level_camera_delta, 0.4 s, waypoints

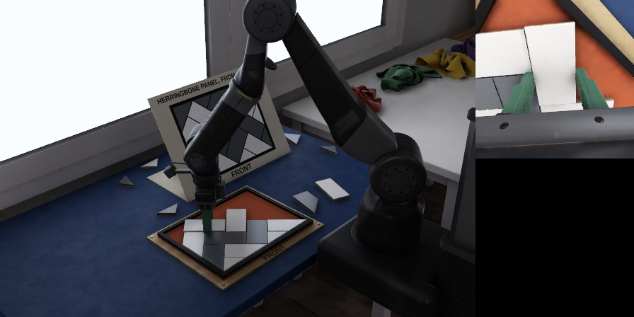R -87 869 1282, 0 100 0, 1 0 100, 50. Base. Camera 903, -1 47 88, 100 1 0

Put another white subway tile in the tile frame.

R500499500500500500515 B500500500
